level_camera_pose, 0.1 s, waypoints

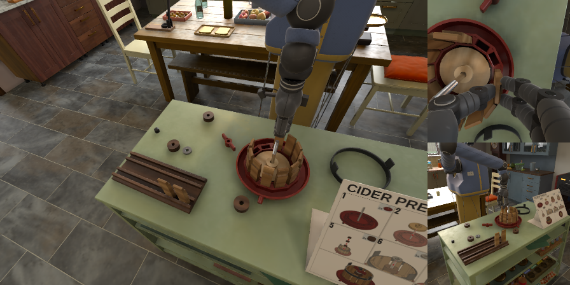R 180 513 468, 4 100 6, 39 -7 92, 3, tips 0 -15 176, 15 11 178, -15 10 178. Camera 652, -7 77 64, 100 9 0
R545628367504600506539493592003t500500500i500500500m500500500

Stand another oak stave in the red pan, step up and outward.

R545630367503600506540493592000t500515493i500488495m500488495
